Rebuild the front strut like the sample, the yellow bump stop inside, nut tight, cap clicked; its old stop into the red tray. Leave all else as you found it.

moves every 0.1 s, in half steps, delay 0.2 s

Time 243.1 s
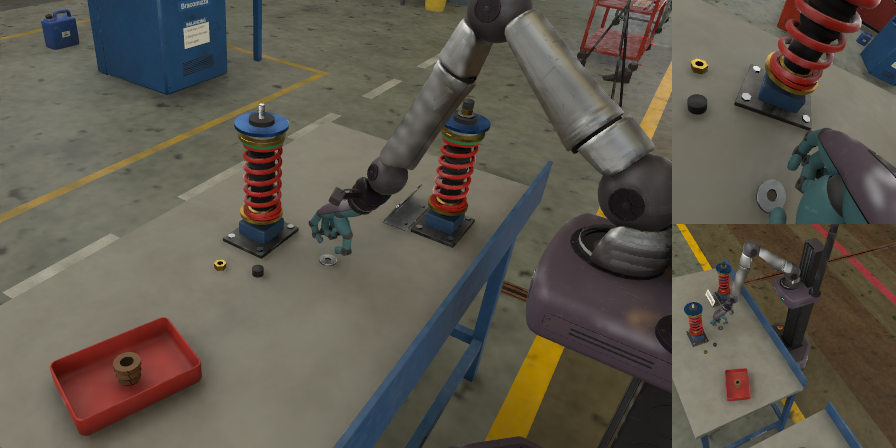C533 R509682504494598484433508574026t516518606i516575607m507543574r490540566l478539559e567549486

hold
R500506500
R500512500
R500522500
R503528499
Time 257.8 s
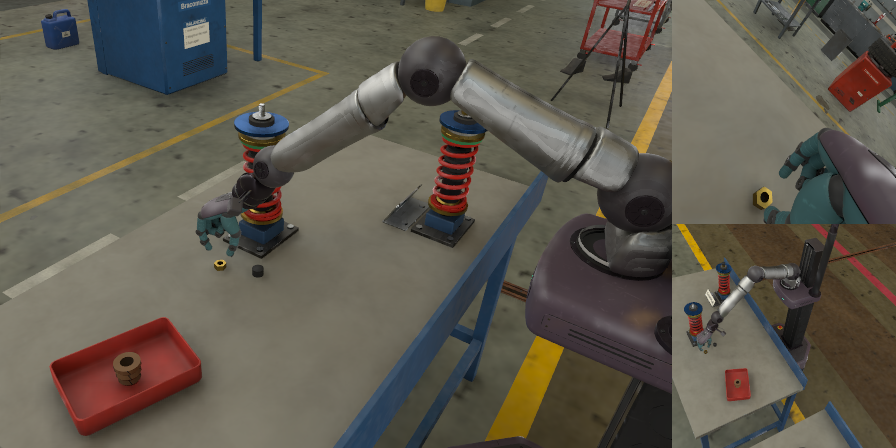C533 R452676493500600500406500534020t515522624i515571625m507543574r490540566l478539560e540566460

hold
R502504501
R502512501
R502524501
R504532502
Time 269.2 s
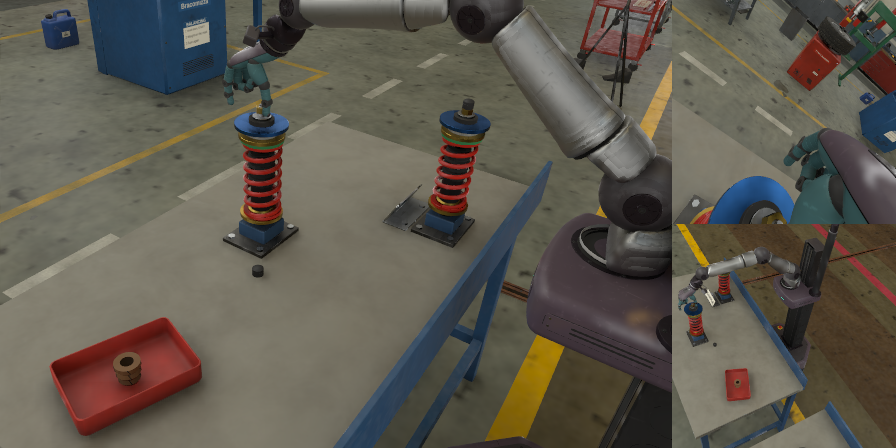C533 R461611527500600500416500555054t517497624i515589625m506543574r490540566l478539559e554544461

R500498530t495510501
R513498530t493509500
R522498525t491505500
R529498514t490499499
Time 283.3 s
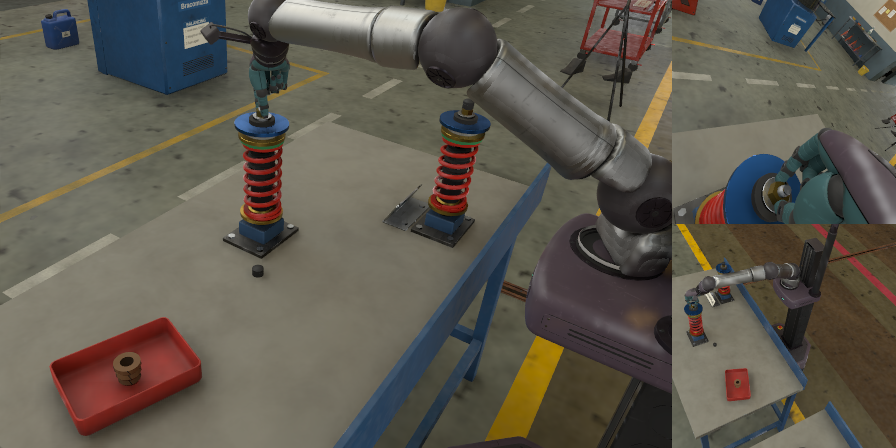C533 R470611524500600501486499599006t507532623i517561625m507545563r490543556l478542551e544550438

hold
Rt518533485i504469484
Rt508513497i501488496
Rt500499500i500501500
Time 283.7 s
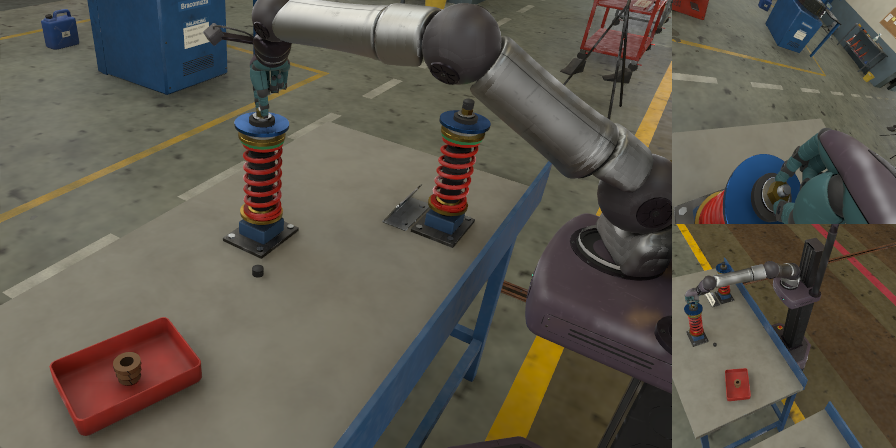C533 R470611524499600501483499599006t508532623i518561625m507545563r490543556l478542551e544549438

Rt500497500i499503500
Rt501495500i500505500
Rt505490500i499509500m500499505r500499502l500499501
Rt506492501i498509500m500499506r500498506l500498505
Rt506496501i498504500m500500506r500498505l500499504
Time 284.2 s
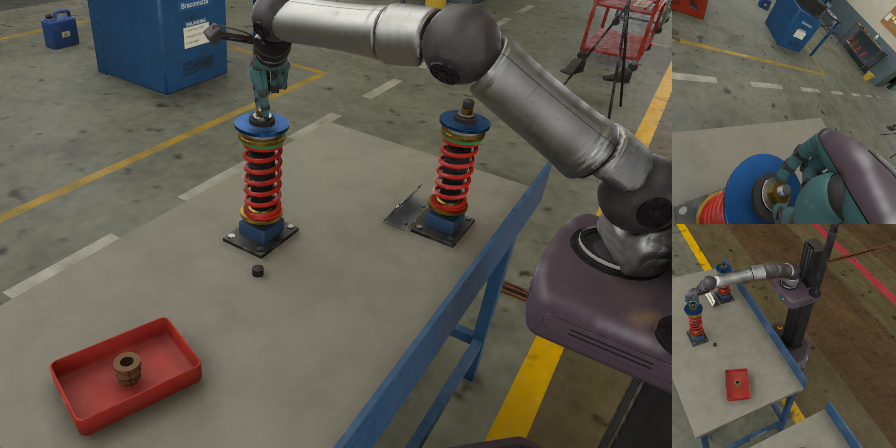C533 R470611524499600500484500599015t509526623i517567625m507545564r490543556l478541551e544549438

Rt503500501m500500506r500497505l501499506
Rt502502500i499498500m500499505r500498504
Rm500499504l501499504
Rr500500502l500500502
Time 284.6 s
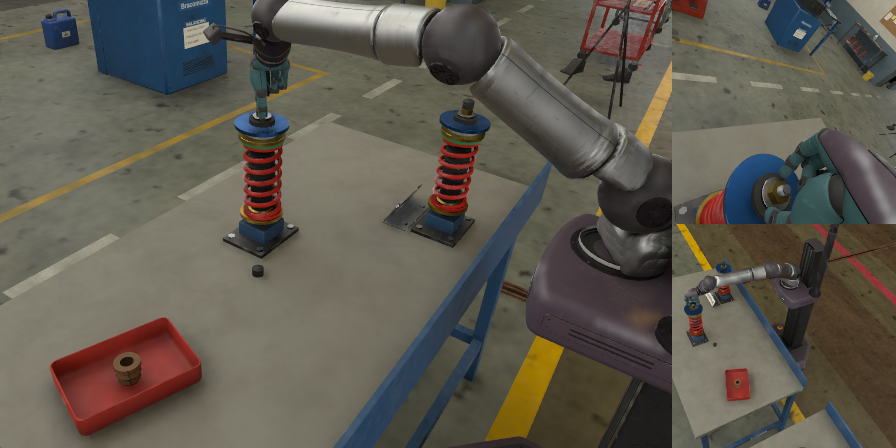C533 R470611524499600500484500599020t514523624i515571625m507544572r490539563l479539557e544549438

hold
Rr500501501l500500501
Rm500500501r500501501
Rt500497500i500502500r500501501
R502488501
R503478499i500502500
R503460497500496500500
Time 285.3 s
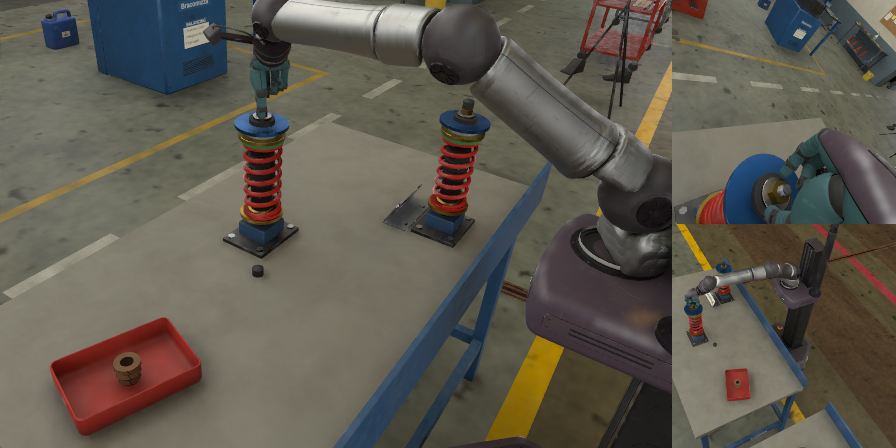C533 R470611524499600500484500599021t514522624i515572625m507543574r490540566l479539560e544549438

R506450492500492500500
R506450481500484500500
R504460469500474500500
R505480457500464500500
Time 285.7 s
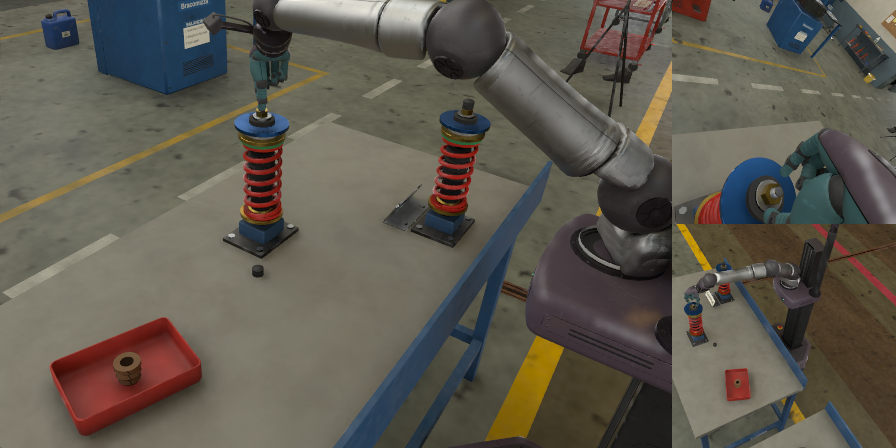C533 R470605523500600500480500598023t514521624i515573625m507544574r490540566l479539560e546546438

R506498446500456500500
R506514440500450500500
R507522438500448500500
R508526436500446500500
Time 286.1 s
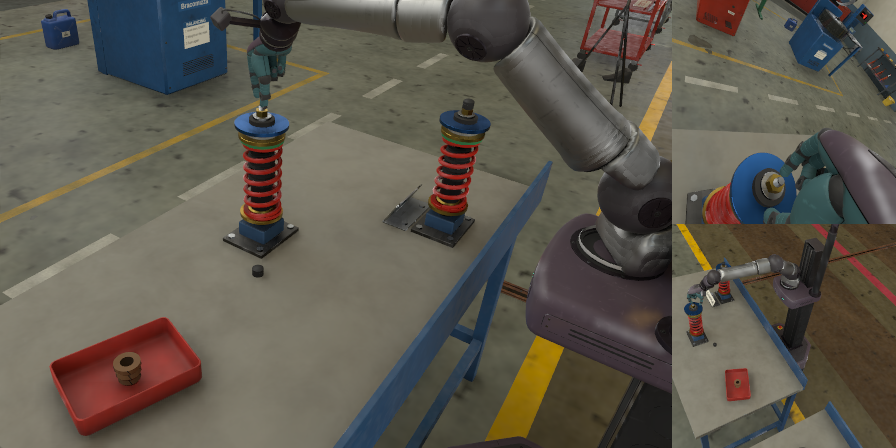C533 R471603515500600500460500592023t514521624i515573625m507544574r490540566l479539560e552538434

R508528436500446500500
R508526436499446502500
R507526438499446502500
R507526438500448500500
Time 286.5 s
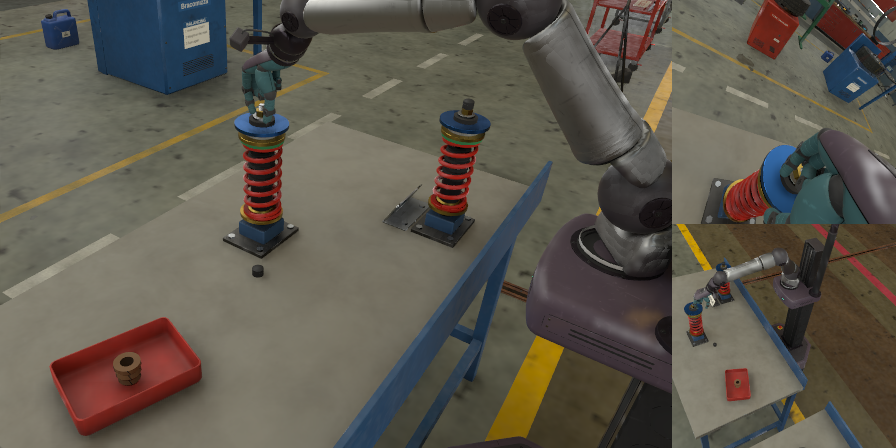C533 R471608505500600500435500576023t514521624i515573625m507544574r490540566l479539560e559531434

R507528438500448500500
R505536441500452500500
R507548449500456500500
R505572458498466499500
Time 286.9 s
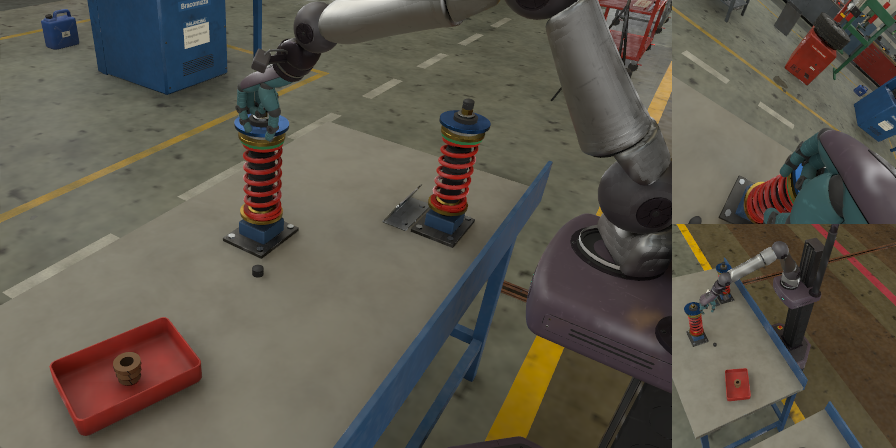C533 R472613495500600500416500555023t514521624i515573625m507544574r490540566l479539560e565526439

R504594469498474499500
R503620482
R504638491
R503648497499498502500
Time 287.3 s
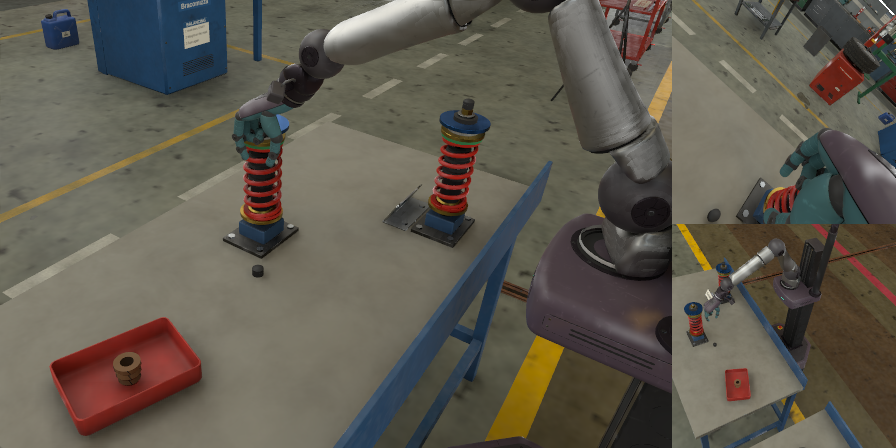C533 R472626490501600500408501540023t514521624i515573625m507544574r490540566l479539560e565528445

R504652500
R504652502
R503650499
R503638499
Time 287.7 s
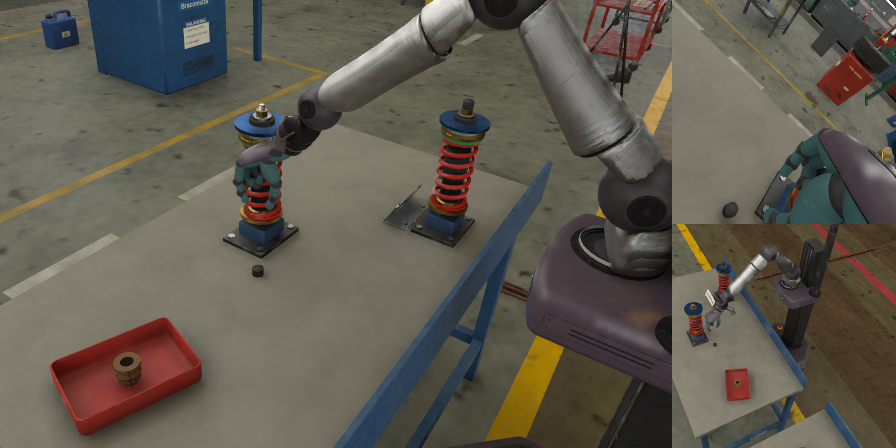C533 R472650489500600500408500539023t514521624i515573625m507544574r490540566l479539560e556537453

R503622499
R502592501
R504564502
R503534499
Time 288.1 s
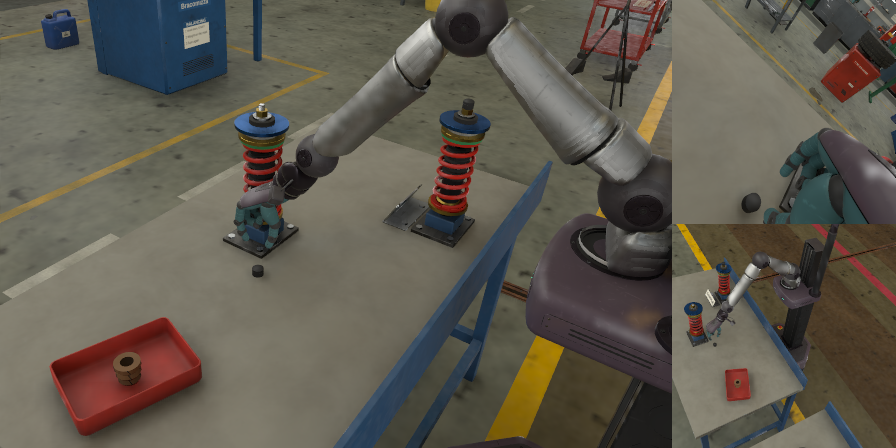C533 R472670489500600500408500539023t514521624i515573625m507544574r490540566l479539560e549549460

hold
R502504501
hold
hold
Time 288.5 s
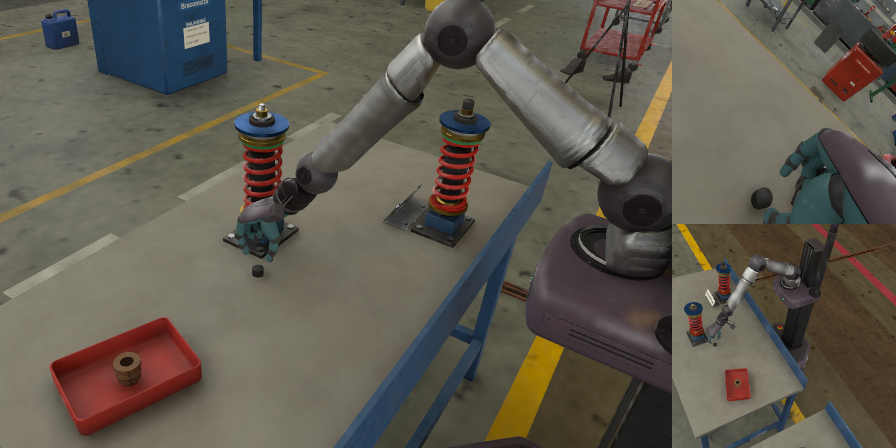C533 R472675489500600500408500539023t514521624i515573625m507544574r490540566l479539560e548552462

hold
R503506499
R504514500
R504528500
R504536502
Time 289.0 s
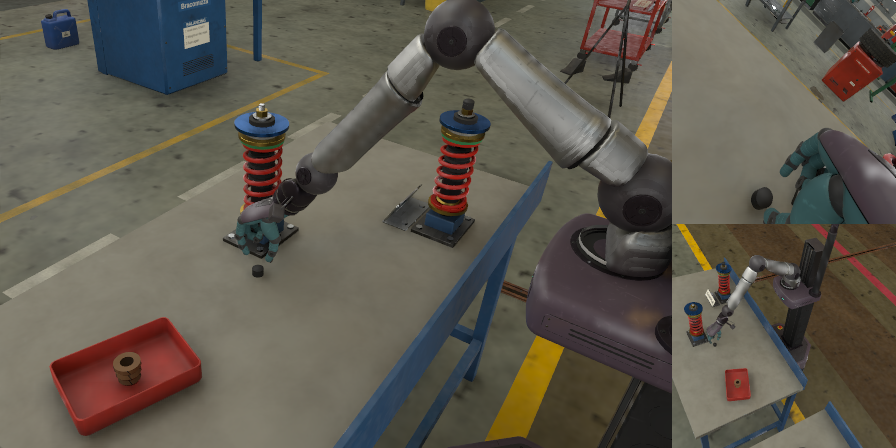C533 R472676489500600500408500539023t514521624i515573625m507544574r490540566l479539560e548553462

R502540501
R502538501
R503528499
R502518501
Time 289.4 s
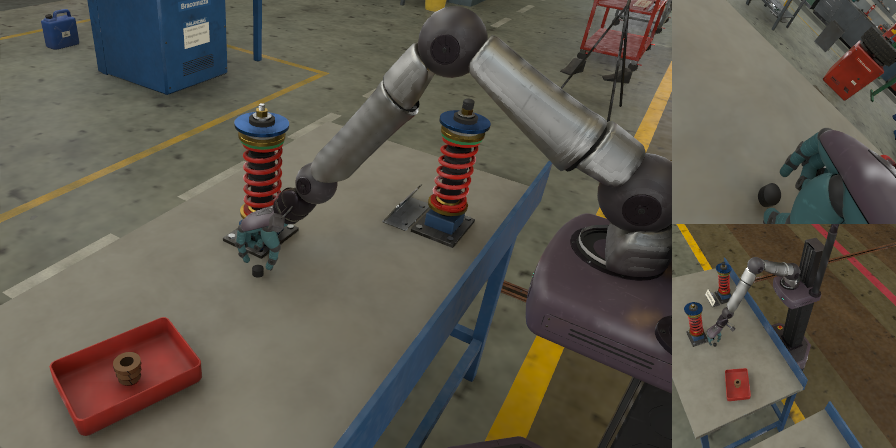C533 R472682489500600500408500539023t514521624i515573625m507544574r490540566l479539560e546557464

hold
hold
hold
Rt501506500i500494500
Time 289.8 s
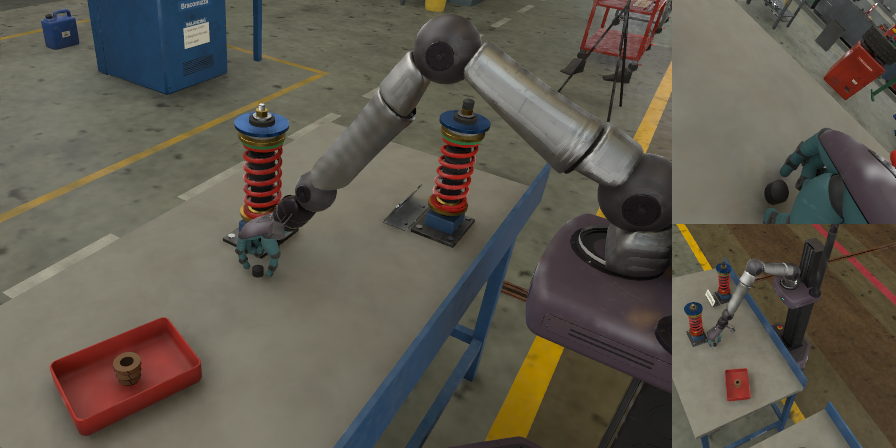C533 R472684489500600500408500539023t514521624i515573625m507544574r490540566l479539560e545559465

Rt501512500i501488500
Ri501487500
Rt500510500
Rt500501500i500496499
Rt500507497i501490496m500500498r500500498l500500498
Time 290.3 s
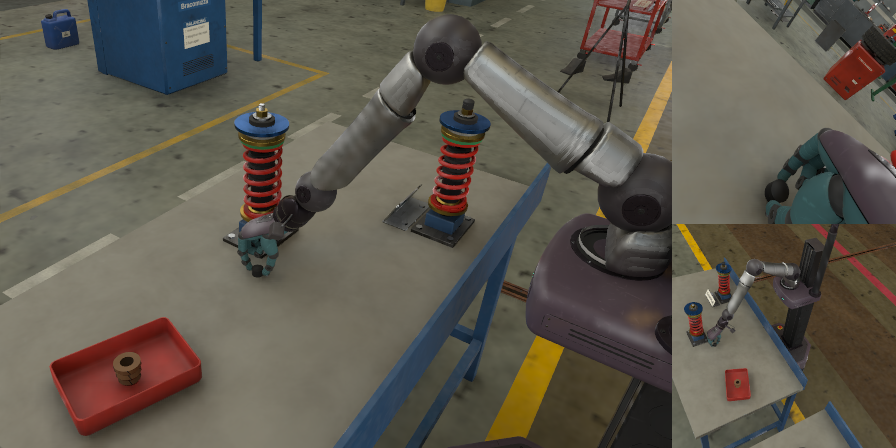C533 R472684489500600500408500539010t515529625i515564626m507544574r490540566l479539560e545559465

Rt501514495i502484494m500500497r500500497l501500497
Rt502517494i503484494
Rt502518495i503484495m500500497r500500497l501501497
Rt501515496i502487496m500500497r500500497
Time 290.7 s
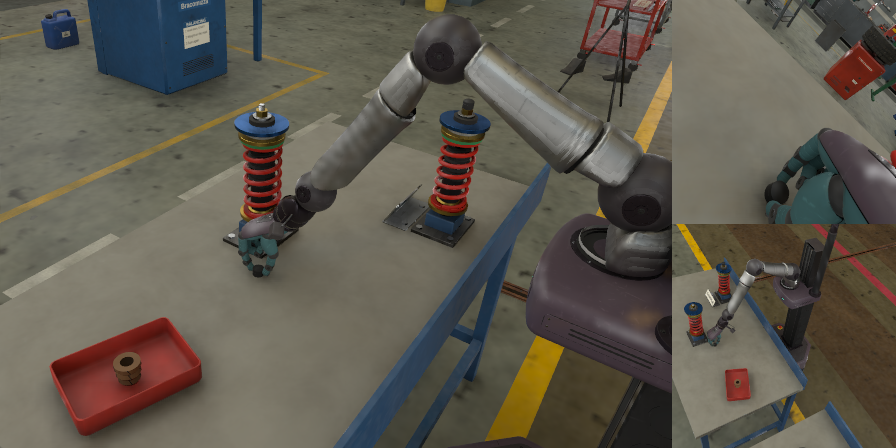C533 R472684489500600500408500539010t515528624i515562625m507544572r490540564l479539558e545559465

Rt501509498i501492498m500500497l500500498
Rt501507498i500493498m500500497r500500497l500500498
Rm500500497l500500498
Rm500500497r500501497l500501498
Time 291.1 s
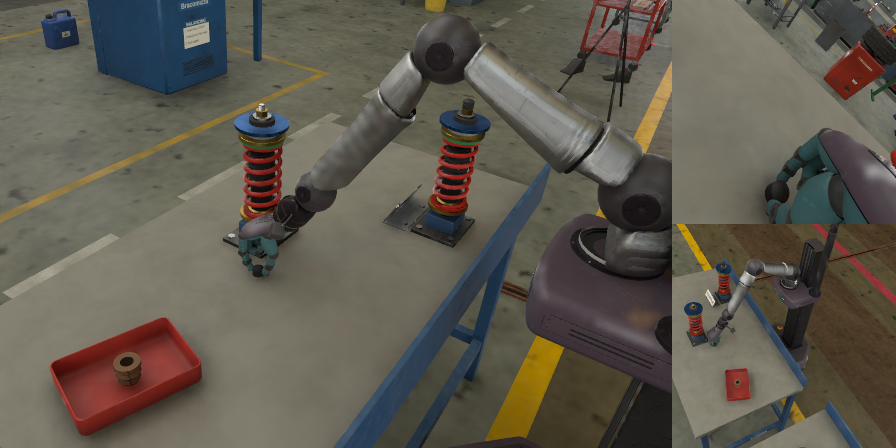C533 R472684489500600500408500539009t515529624i516563625m507544569r490540560l479540555e545559465

Rm500500497l500501498
R502496501
R503488499m500501498r499501499l500501499
R503476499
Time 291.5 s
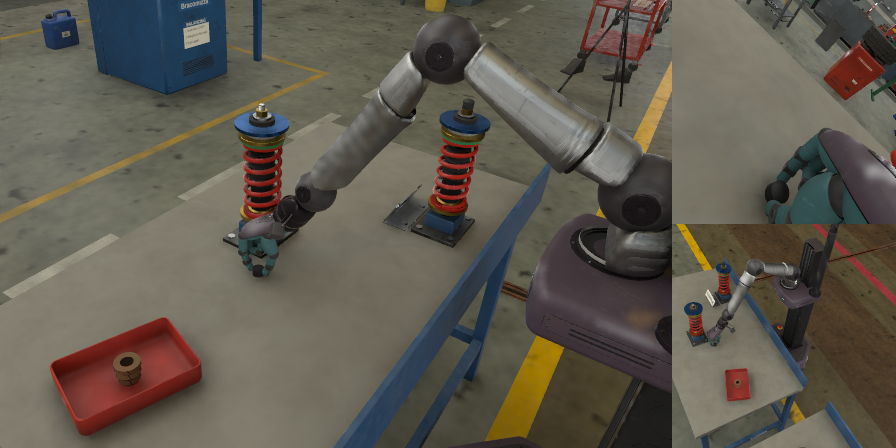C533 R472684489500600500408500539010t515528624i515563625m507544565r491541557l479541552e545559465

R503454499
R504432502
R504402502
R504380502
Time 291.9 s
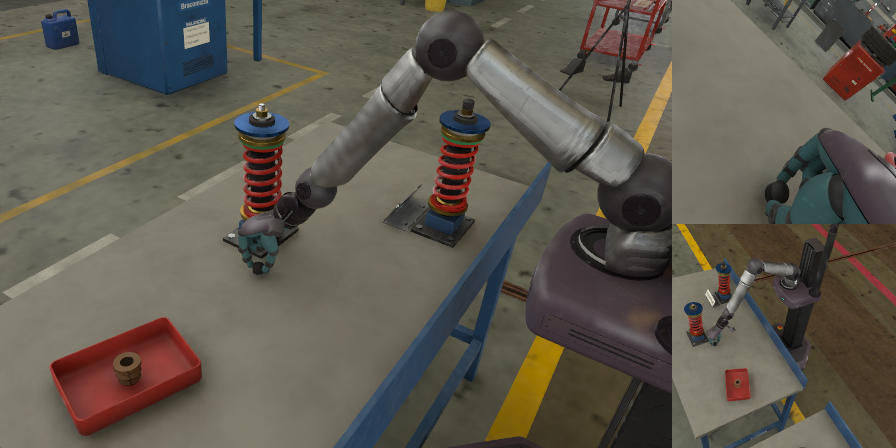C533 R472680489500600500408500539010t515528624i515563625m507545564r490542557l478542552e547555463

R502364501
R502358501
R502354501e547424442
R504352502
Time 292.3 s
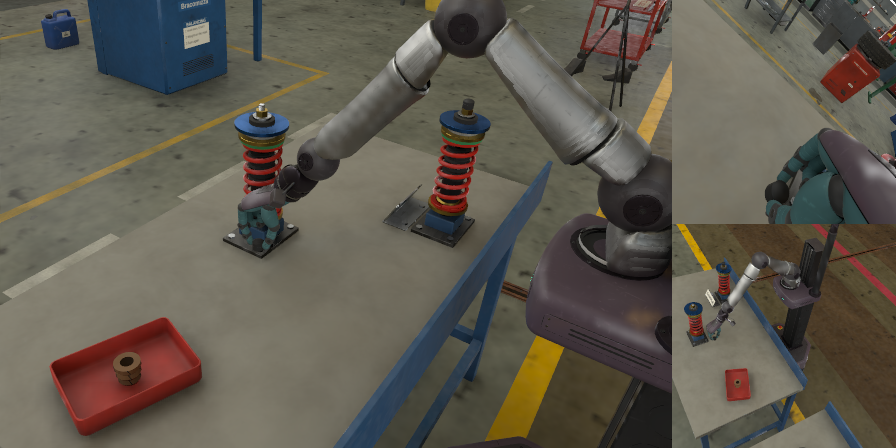C533 R472662489500600500408500539010t515528624i515563625m507545564r490542557l478542552e553542457

R504352500
R504354502
R502356505
R501362513
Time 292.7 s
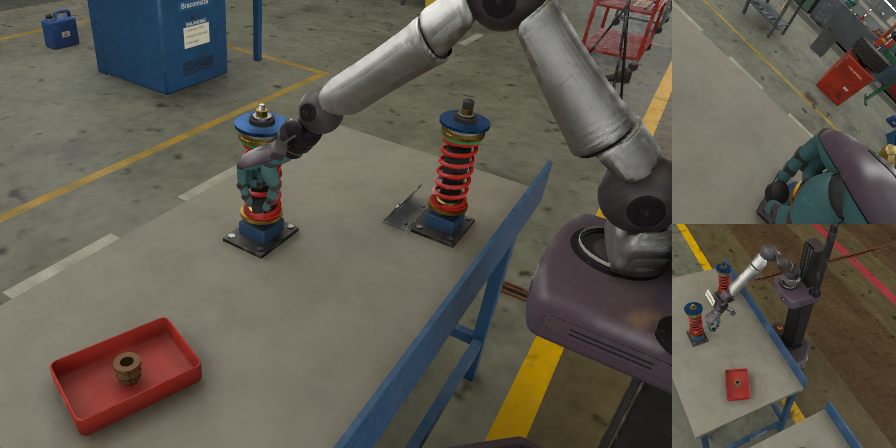C533 R472639489500600500408500539010t515528624i515563625m507545564r490542557l478542552e561531448

R502374531500504500500
R501392553501508498500
R500410581500512500500
R497428603500516500500
